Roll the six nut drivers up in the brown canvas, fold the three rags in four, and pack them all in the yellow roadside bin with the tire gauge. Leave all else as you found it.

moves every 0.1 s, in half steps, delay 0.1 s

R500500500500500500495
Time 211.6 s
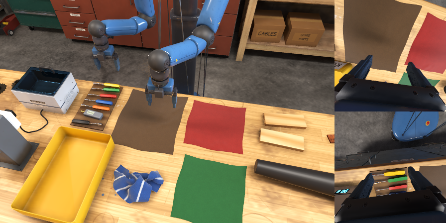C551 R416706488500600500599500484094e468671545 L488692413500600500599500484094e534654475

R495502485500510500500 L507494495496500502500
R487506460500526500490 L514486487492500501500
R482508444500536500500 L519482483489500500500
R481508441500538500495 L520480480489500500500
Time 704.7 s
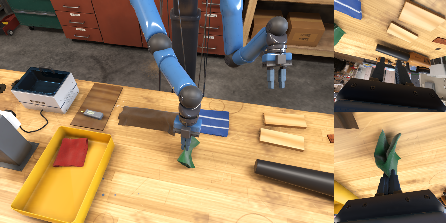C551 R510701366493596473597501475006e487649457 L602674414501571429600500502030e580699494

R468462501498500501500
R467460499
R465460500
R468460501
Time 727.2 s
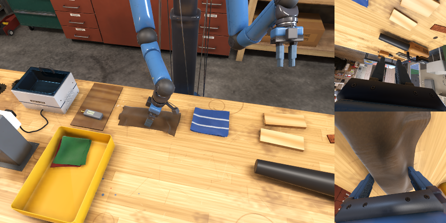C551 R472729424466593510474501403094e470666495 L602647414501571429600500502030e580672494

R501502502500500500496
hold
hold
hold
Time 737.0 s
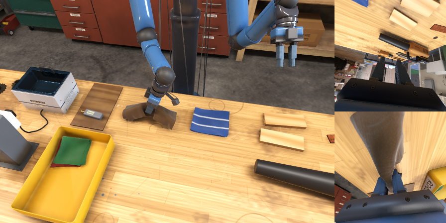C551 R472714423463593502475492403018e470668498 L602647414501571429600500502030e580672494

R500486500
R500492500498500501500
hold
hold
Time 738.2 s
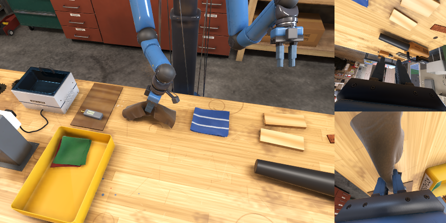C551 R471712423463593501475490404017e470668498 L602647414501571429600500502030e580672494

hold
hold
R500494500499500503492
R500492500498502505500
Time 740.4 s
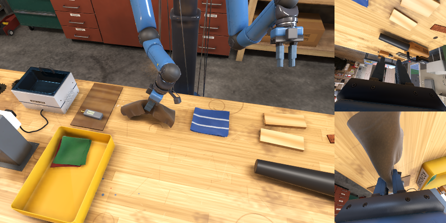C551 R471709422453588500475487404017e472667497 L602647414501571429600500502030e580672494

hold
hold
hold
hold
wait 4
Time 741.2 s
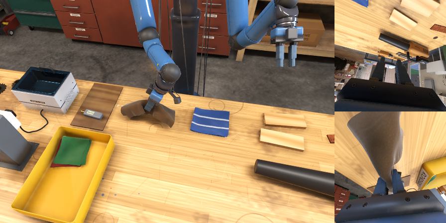C551 R471709422453588500475487404017e472667497 L602647414501571429600500502030e580672494

hold
hold
hold
hold
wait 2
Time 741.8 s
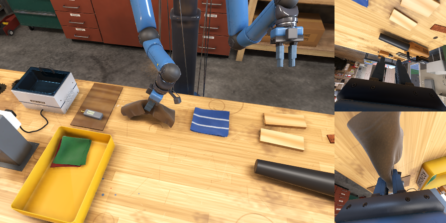C551 R471709422453588500475487404017e472667497 L602647414501571429600500502030e580672494

R500496500
R499492498498498501500
R498486496496498502500
R499482498496498502500
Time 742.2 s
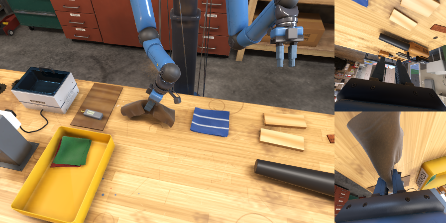C551 R471708422453588499476486404017e472667498 L602647414501571429600500502030e580672494

R499482498496498502500
R496480495495496502500
R494476492495494502500
R494474492496492502500
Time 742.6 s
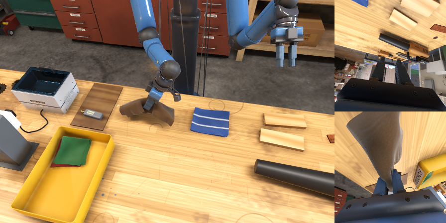C551 R470704421452588495478482404017e472668498 L602647414501571429600500502030e580672494

R494474492496492502500
R496474491495492502500
R495474489496492502500
R490472487498488501500
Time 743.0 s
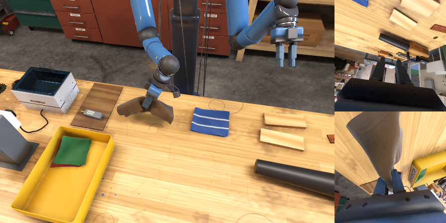C551 R469699419452587489484479404017e472668498 L602647414501571429600500502030e580672494

R486472482498486501500
R485472480498484501500
R484470479500484500500
R484470479500482500500
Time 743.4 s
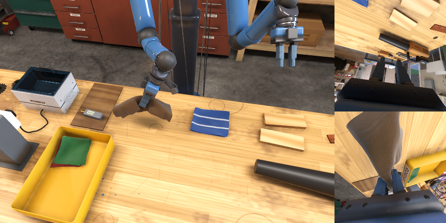C551 R466693415453587483495478403017e471667497 L602647414501571429600500502030e580672494

R485472480500482500500
R484476483498484501500
R485484487498488501500
R492490492
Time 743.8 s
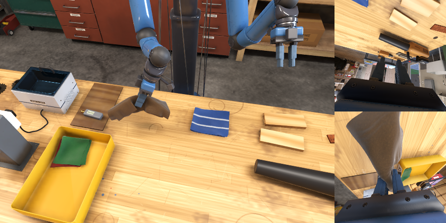C551 R462689411456587477507478403017e469667496 L602647414501571429600500502030e580672494

R499494498500498500500
hold
hold
hold
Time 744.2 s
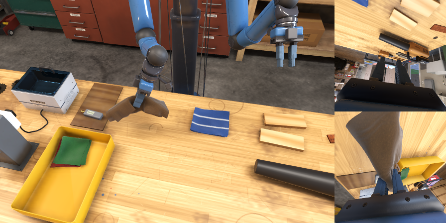C551 R461688410457587477509478403017e469667496 L602647414501571429600500502030e580672494

hold
R501498502
hold
hold
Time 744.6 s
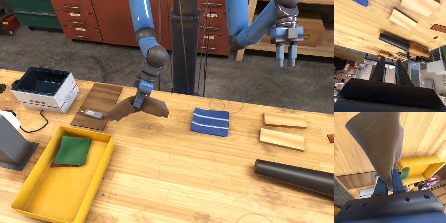C551 R462688410457587477509478403017e469667496 L602647414501571429600500502030e580672494

hold
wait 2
R498496501500498500500
R490492493502494499500
R481486487503488501500
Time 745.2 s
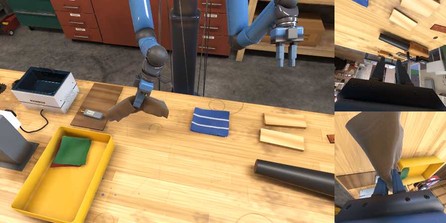C551 R461688409457587476511479403017e469667495 L602647414501571429600500502030e580672494

R478486484503486501500
R478488484503486501500
R479488483503484501500
R479488483501484502500
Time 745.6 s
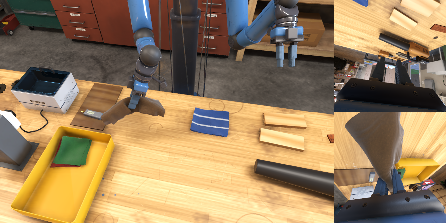C551 R456685405460588474522481404017e467666493 L602647414501571429600500502030e580672494

R479488483501484502500
R478488484503484501500
R478488484503484501500
R478488484503486501500
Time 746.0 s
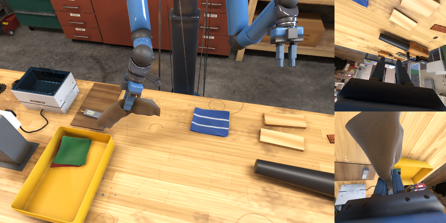C551 R451683402462588471533483407017e464665491 L602647414501571429600500502030e580672494

R479488483503486501500
R479488483501484502500
R476490480501484502500
R473494479502484504500
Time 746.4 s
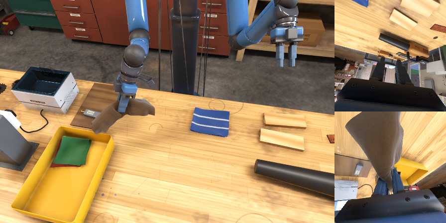C551 R446682397465588468544485412016e462663489 L602647414501571429600500502030e580672494

R472494477503482503500
R472494475503482501500
R472494475501482502500
R472494477502482504500
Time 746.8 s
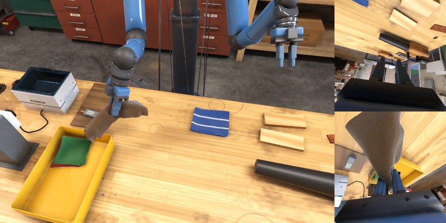C551 R439681392469588465556488418016e459662485 L602647414501571429600500502030e580672494

R472492477502482504500
R472492477501482502500
R472494477501484502500
R471494478502484504500
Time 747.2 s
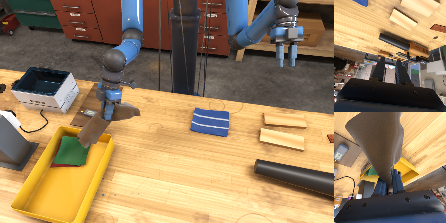C551 R433680387472588463567490426016e455659482 L602647414501571429600500502030e580672494

R472494477503482503500
R472494477503482501500
R472492475501482502500
R472494477502484504500
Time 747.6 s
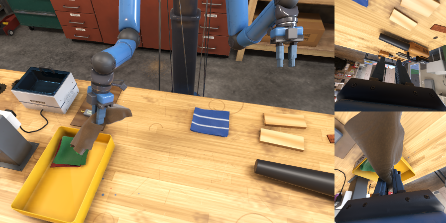C551 R427680381475589461576493436016e451656478 L602647414501571429600500502030e580672494

R478494479502484504500
R480496480501486502500
R480496480501486502500
R481498482501486502500
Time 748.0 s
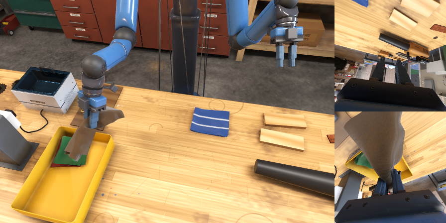C551 R422680376478589460583495445016e448652475 L602647414501571429600500502030e580672494

R481498482499486503500
R482496479499486503500
R482496479502486504500
R480496480502488504500
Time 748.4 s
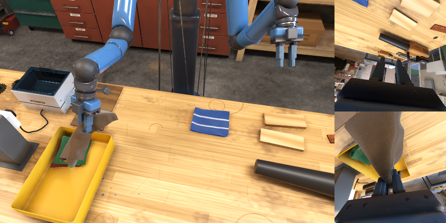C551 R417680372481589458589497454016e445649471 L602647414501571429600500502030e580672494

R481498482501488502500
R483496481501486502500
R485496485501488502500
R487496486499488503500
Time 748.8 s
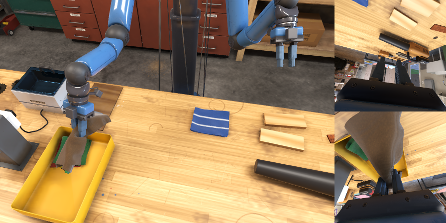C551 R413680367484589458593499462016e442644468 L602647414501571429600500502030e580672494

R488496488499488503500
R488494488499490503500
R488496488501490502500
R488496488500490500500
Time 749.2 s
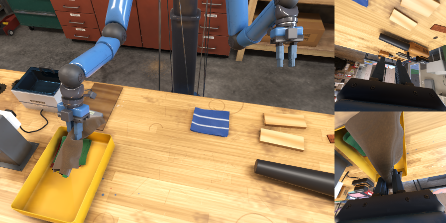C551 R410680364486589457596501471016e440641466 L602647414501571429600500502030e580672494

R489496490500492500500
R492498492
R498496496498498501500
hold
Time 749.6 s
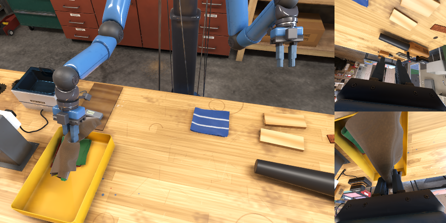C551 R409680362488589456597501474016e438638464 L602647414501571429600500502030e580672494

R501496502
hold
hold
hold
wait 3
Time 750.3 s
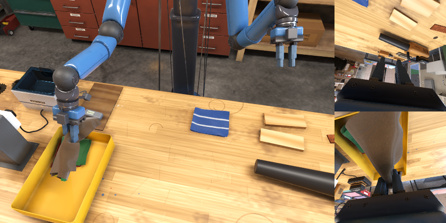C551 R409680362488589456597501474016e438638464 L602647414501571429600500502030e580672494

hold
L501502502
Re499504498 L501506502e500508500
R501496502e498508496 L501510502e501512497
R501494502500500500500e498512496 L501514502e503516497
Re498514496 L501516502e501518497
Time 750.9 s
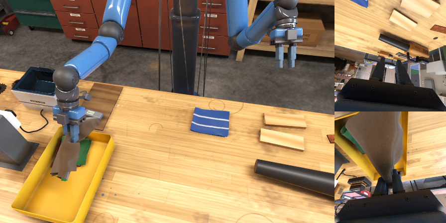C551 R409680362488589456597501474016e438640464 L602649414501571429600500502030e580674494

Re498516496 L501520502e501522497
Re498518496 L501524502e501524497
Re498520495 L501526502e499528498
Re498522495 L501528502e501530497
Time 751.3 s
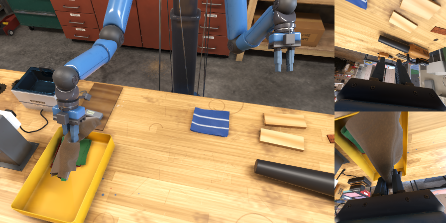C551 R409680362488589456597501474016e438644463 L602654414501571429600500502030e580680494

Re498524495 L500532500e501534497
Re497524493 L500536500e500536500
Re499524492 L501536502e500538500
Re498524490 L501538502e500538500
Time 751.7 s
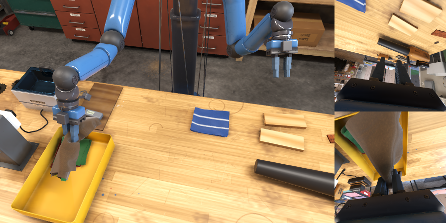C551 R409680362488589456597501475016e438650462 L602661414501571429600500502030e580688494

Re498524490 L501540502e499538498
Re498524490 L501542502e498542501
Re498524490 L501542502e498542501
R500494500e498522490 L501544502e499542503
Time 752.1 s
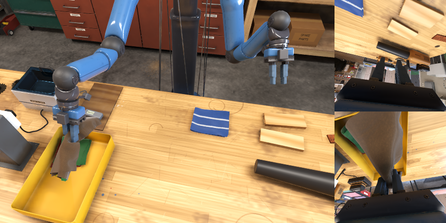C551 R409680362488589456597501475016e437656460 L602671414501571429600500502030e579697494

Re498522490 L501544502e499542503
R501496502e498522490 L501544502e499542503
Re498522490 L501544502e498542501
Re498522490 L501544502e498542501
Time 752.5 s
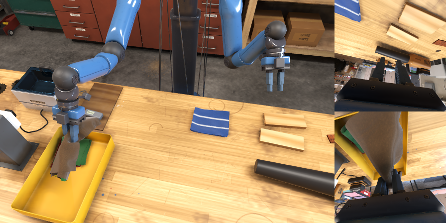C551 R409680362488589456597501475016e436661458 L602681414501571429600500502030e579706495

Re498520490 L501540502e499542498
Re498518490 L500540500e501540497
Re498518490 L500540500e501540497
Re498518490 L499538503e501540497
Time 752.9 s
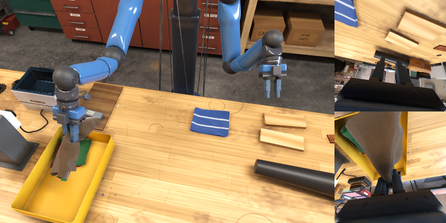C551 R409680362488589456597501475016e436665456 L602690414501571429600500502030e579715495

Re498516490 L499536503e502540495
Re498516490 L501534502e503538492
Re498516490 L501530502e505538491
R501498502e497512493 L501528502e504532494
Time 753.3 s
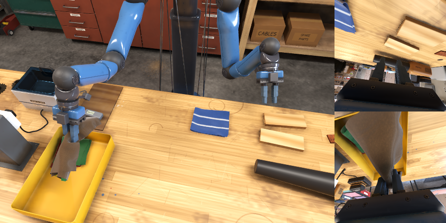C551 R409680362488589456597501475016e435669453 L602698414501571429600500502030e580724494

Re498510495 L501526502e501528497
Re498508495 L501524502e500522500
Re498506496 L501520502e500520500
Re498504496 L500516500e500516500
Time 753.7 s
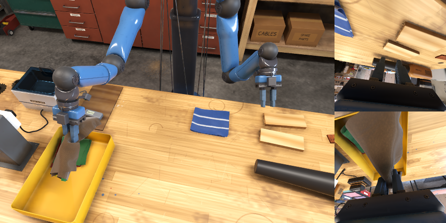C551 R409680362488589456597501475016e435671452 L602704414501571429600500502030e580730494

R501498502 L500514500e500512500
L501510502e500510500
L501506502
hold
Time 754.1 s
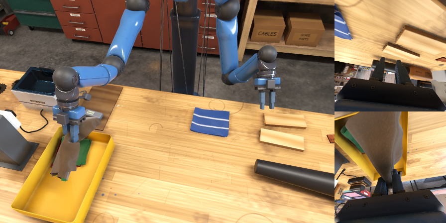C551 R409680362488589456597501475016e435672452 L602706414501571429600500502030e580732494

hold
hold
R499500494
R498502486
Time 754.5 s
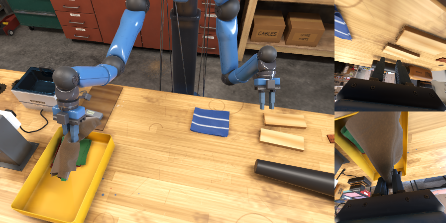C551 R409680362488589456597501475016e435671452 L602707414501571429600500502030e580732494

R497502479
R497504479499500498500
R499504478
R499502478
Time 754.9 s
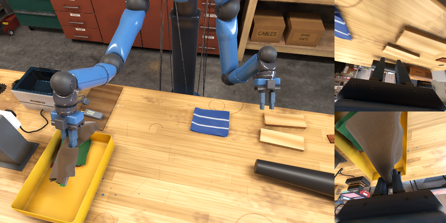C551 R408682357489589456597500475016e434666450 L602707414501571429600500502030e580732494

R499502478497500499500
R498504481
R498510486499500498500
R500512489
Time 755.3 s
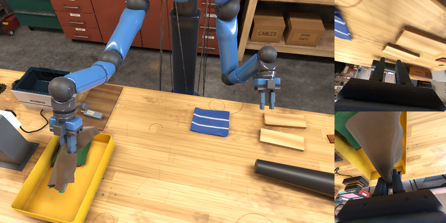C551 R408684352490589456597499475016e434662449 L602707414501571429600500502030e580732494

R500514491
R500514491499500498500
R500514491
R500516491
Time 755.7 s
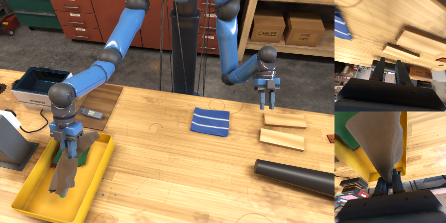C551 R407688350490589456597498475016e434660449 L602707414501571429600500502030e580732494

R502520495497500499500
R502522499
R500526500
R500526500
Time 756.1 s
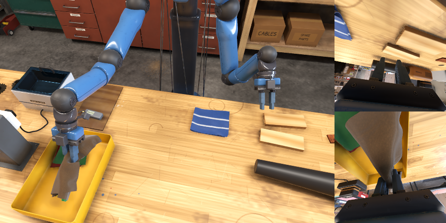C551 R408693349491589455597497475016e434662449 L602707414501571429600500502030e580732494

R501526502499500498500
R501524502
R501524502
R501526502
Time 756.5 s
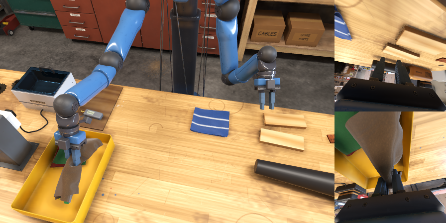C551 R408700349492589455597496475016e434666450 L602707414501571429600500502030e580732494

R500526500
R500524500499500498500
R501520502
R501516502
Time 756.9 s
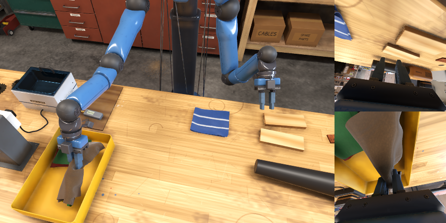C551 R408706349492589455597495475016e434668451 L602707414501571429600500502030e580732494

R501514502
R501512502499500498500
R501512502
R500512500
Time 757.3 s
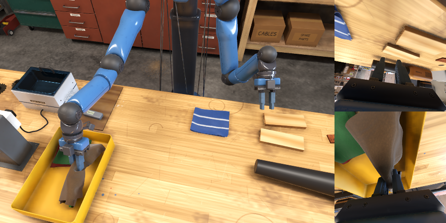C551 R408710349493589455597494475016e434669451 L602707414501571429600500502030e580732494

R500514500
R501510502499500498500
R501506502
hold
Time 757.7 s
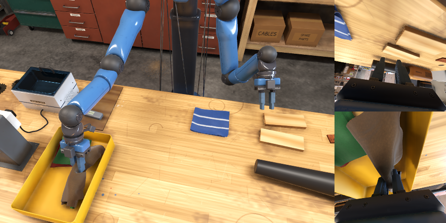C551 R408712349494589455596494475016e434670452 L602707414501571429600500502030e580732494

R501498502500500500504
hold
hold
hold
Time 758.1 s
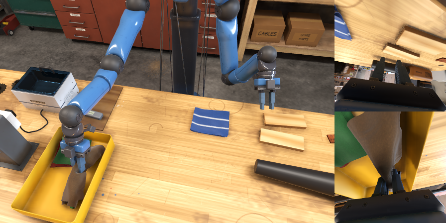C551 R408713349494589455597494475016e434670452 L602707414501571429600500502030e580732494

hold
hold
R500502500
R501506502
R501508502
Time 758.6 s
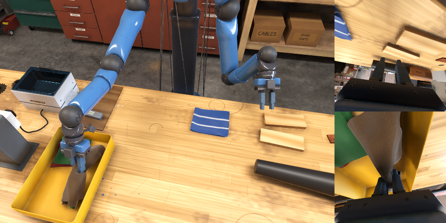C551 R408713349494589455596494475016e434670452 L602707414501571429600500502030e580732494

R501510502
R501512502
R500510500
R500510500
